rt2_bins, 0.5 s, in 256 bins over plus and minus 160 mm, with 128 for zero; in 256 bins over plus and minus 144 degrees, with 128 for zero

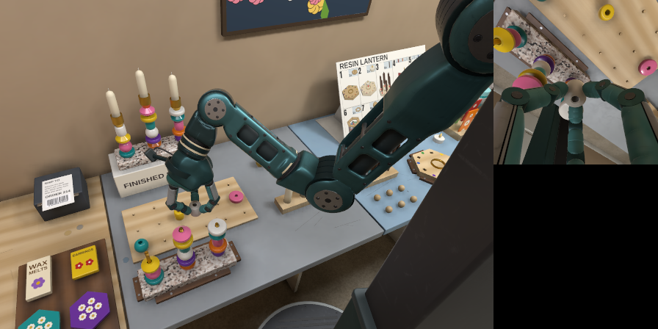R 180 382 178, 1 -1 -100, 57 -82 1, 21, tips 0 -19 151, 16 9 152, -16 9 152. Base. Camera -283 315 730, 73 -7 -68, -7 -100 3

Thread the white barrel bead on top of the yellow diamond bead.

0 77 187 147 128 128 132 245 128 128 128 128 128 128 128 128 128 128 128 128
